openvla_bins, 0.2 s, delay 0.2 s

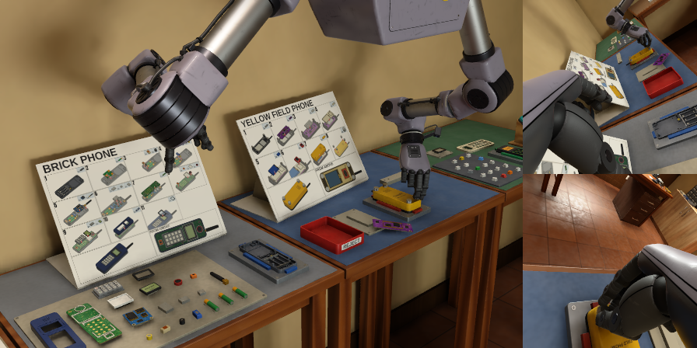R 435 54 1786, 1 93 37, 1 37 -93, 5, tips 15 35 125, 21 57 126, 5 54 125, -12 43 56, -28 40 51. L -162 -40 1423, 16 88 45, -64 45 -63, 96, tips 15 12 123, 26 -105 124, 5 -106 125, -16 -106 122, -40 -102 103. Base. Camera 767, -3 -93 -36

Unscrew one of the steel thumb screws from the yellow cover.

128 128 128 129 126 127 0 128 128 128 128 128 128 128 128 128 128 128 128 128 128 128 128 128 128 128 128 128 255 128 128 128 128 128 128 128 128 128 128 128 128 128 128 128 128 128 128
